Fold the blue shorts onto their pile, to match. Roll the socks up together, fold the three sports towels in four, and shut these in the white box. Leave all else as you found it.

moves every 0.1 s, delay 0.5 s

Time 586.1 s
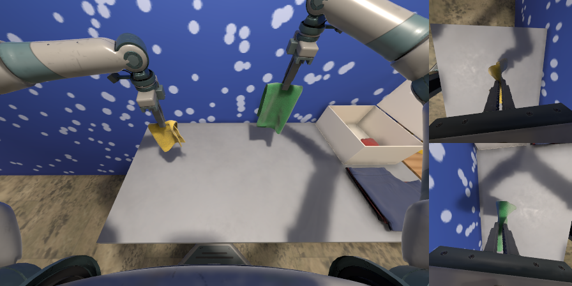C549 R574574393501599515491515402011e624534319 L449598363499599512490488599007e373532317 E500549

hold
L500499499500500500500
hold
hold
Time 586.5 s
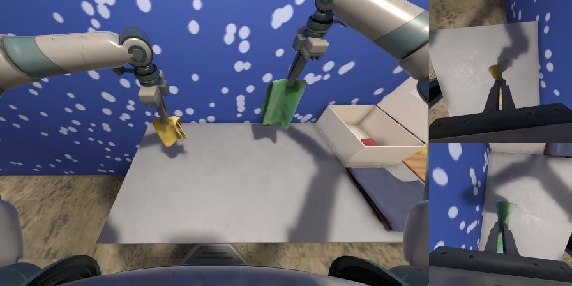C549 R577573395500598517501517402011e625533318 L451597365500599514499486599007e374530318 E500549

hold
hold
hold
hold
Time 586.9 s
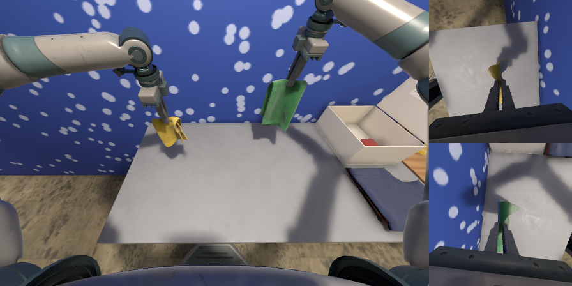C549 R577573395500598517501517402011e625534318 L451597365500599514499486599007e375530318 E500549

hold
hold
hold
hold
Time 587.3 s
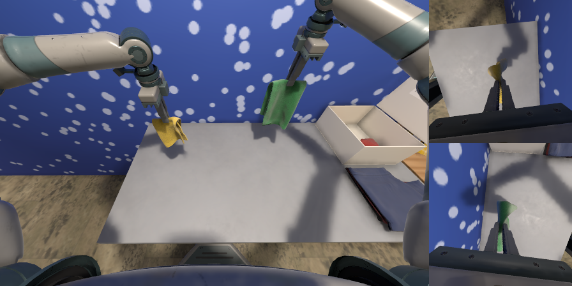C549 R577573395500598517500517402011e625534318 L451597365500599514499486599007e375530318 E500549

hold
hold
hold
hold
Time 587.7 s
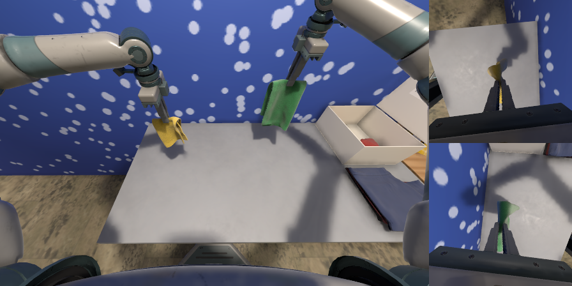C549 R577573395500599517500517402011e625534318 L451597365500599514499486599007e375530318 E500549

hold
hold
hold
hold
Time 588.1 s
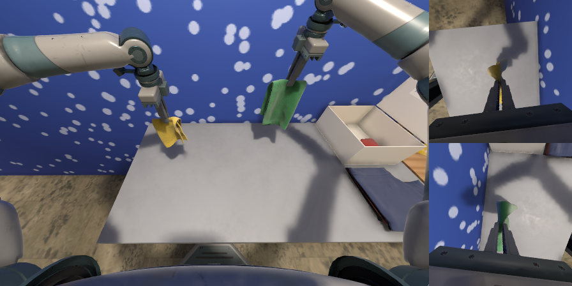C549 R577573395500598517500517402011e625534318 L451597365500599514499486599007e375530318 E500549

hold
hold
hold
hold
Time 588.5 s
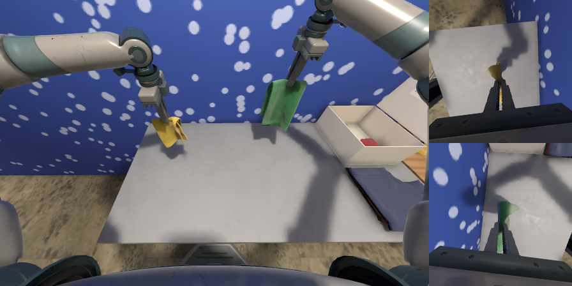C549 R577573395500598517500517402011e625534318 L451597365500599514499486599007e375530318 E500549

hold
hold
B500499500
B500494500
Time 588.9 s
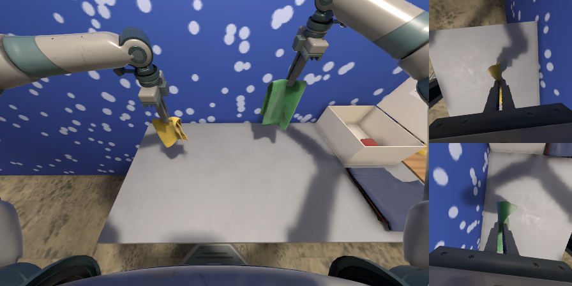C549 R577573395500598517500517402011e625534318 L451597365500599514499486599007e375530318 E500549

B500485500
B500476501
B501468501
B501460500
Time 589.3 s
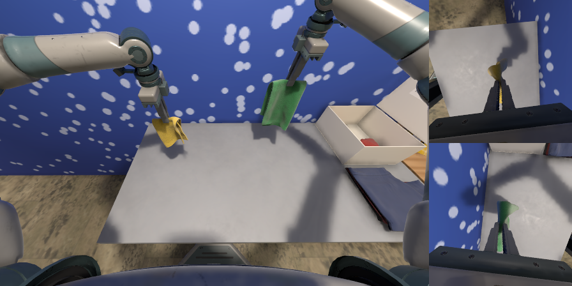C549 R577573395500598517500517402011e625534318 L451597365500599514499486599007e375530318 E500549

B501453500
B501447501
B501441501
B501437501
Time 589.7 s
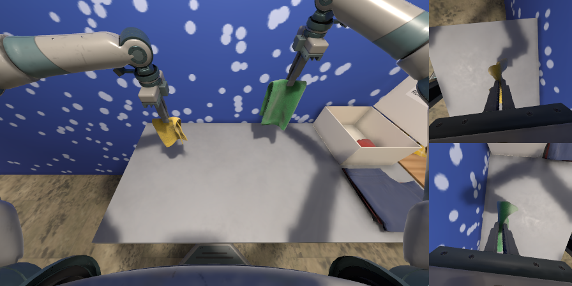C549 R578573395500598517500517402011e626534318 L452597365500599514499486599007e376530318 E500549

B501434501
B501431500
B501429500
B501429501
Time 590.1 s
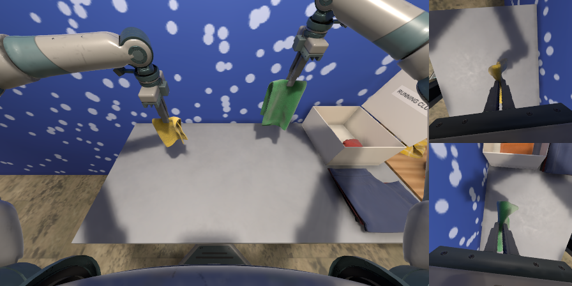C549 R577573395500599517500517401011e625534318 L451597365500599514499486599007e375530318 E500549

B501430501
B501432501
B501435501
B501439501
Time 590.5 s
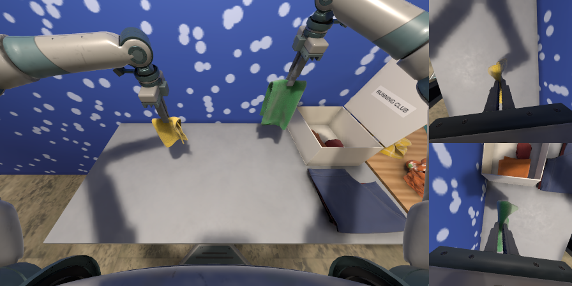C549 R577573395500598517500517402011e625534318 L451597365500599514499486599007e375530318 E500549

B501444500
B501451500
B501457501
B501464501
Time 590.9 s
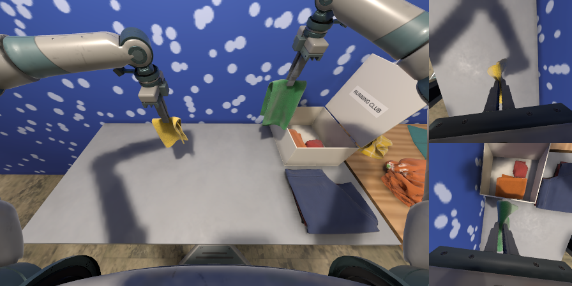C549 R577573395500598517500517402011e624534318 L451597365500599514499486599007e374530318 E500549

B500472500
B500481500
B500490500
R497498498
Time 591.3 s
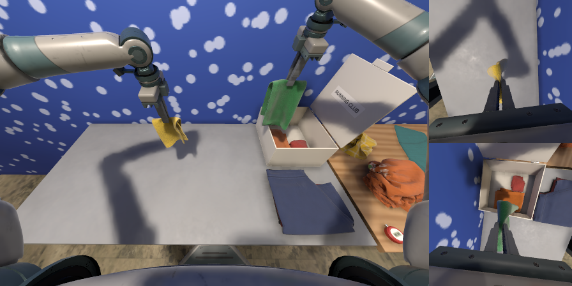C549 R577573395500598517500517402011e624534318 L451597365499599514499486599007e374530318 E500549

hold
hold
hold
hold
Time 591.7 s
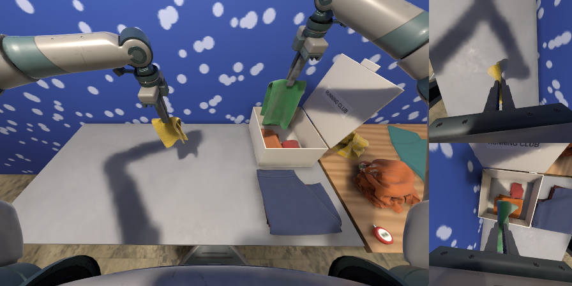C549 R577573395500598517500517402011e623534318 L450596365499599514499486599007e373530318 E500549

hold
hold
hold
hold
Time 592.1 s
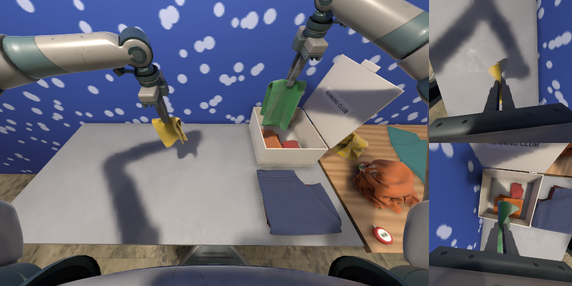C549 R577573395500598517500517402011e625534318 L451597365500599514499486599007e375530318 E500549

hold
hold
hold
hold
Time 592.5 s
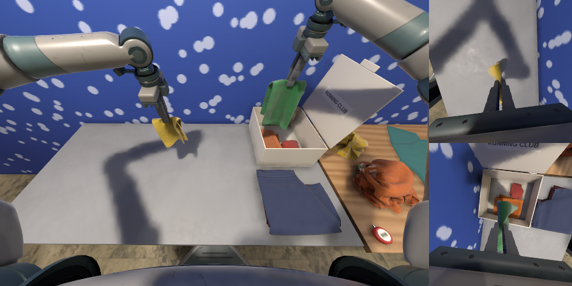C549 R577573395500598517500517402011e625534318 L451597365500599514499486599007e375530318 E500549

hold
hold
hold
hold
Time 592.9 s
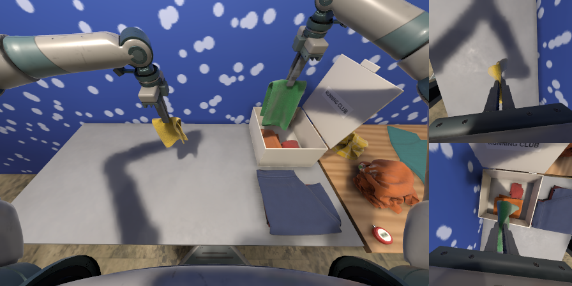C549 R577573395500598517500517402011e625534318 L451597365500599514499486599007e375530318 E500549

hold
hold
hold
hold
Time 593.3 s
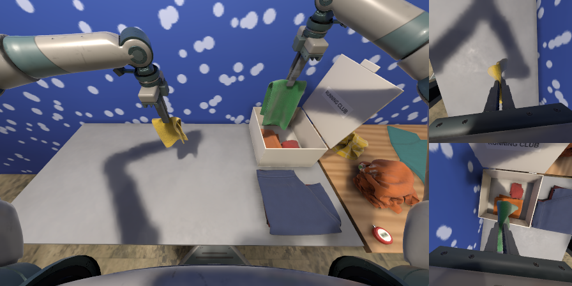C549 R577573395500598517500517402011e625534318 L451597365500599514499486599007e375530318 E500549

hold
hold
R501504506501500500500
R504510514503500500500
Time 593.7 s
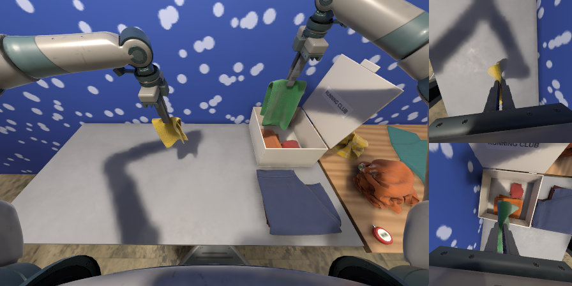C549 R577573395500598517500517402011e625534318 L451597365500599514499486599007e375530318 E500549

R506516523504500500500
R508518527505500500500
R508520531506500500500
R509521533506500500500
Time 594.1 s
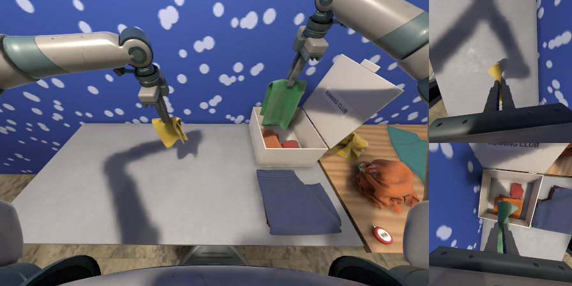C549 R577574397500598518500518402011e625534318 L451597365500599514499486599007e375530318 E500549

R509523534507500500500
R509524535507501500500
R508525534507501500500
R507525532507500500500e489513509
